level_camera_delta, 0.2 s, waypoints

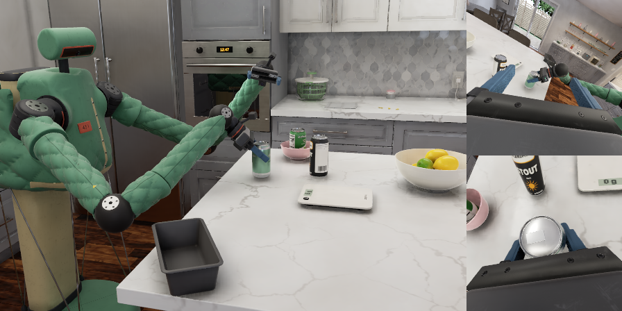R 104 469 1597, 73 68 -3, -4 0 -100, 65. L 121 236 1904, -6 7 -100, -97 -22 4, 110. Camera 552, -1 28 96, 100 2 0

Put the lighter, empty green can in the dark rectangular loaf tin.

R490425471500509500497 L500500500500500500500
